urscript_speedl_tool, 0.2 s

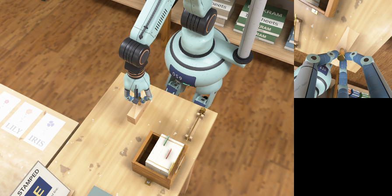R -35 966 695, 2 100 3, -86 0 51, 10, tips 0 -20 146, 8 6 146, -7 4 145. Base. Camera 1143, 0 81 58, 100 0 0

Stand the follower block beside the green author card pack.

speedl(in_tool([0.173, -0.145, -0.061, 0.00, -0.14, -0.05]), a=5)
rq_move(255)
set_thumb([0.000, 0.000, 0.000])
set_index([0.000, 0.000, 0.000])
set_middle([0.000, 0.000, 0.000])
set_base([0.000, 0.000, 0.00])
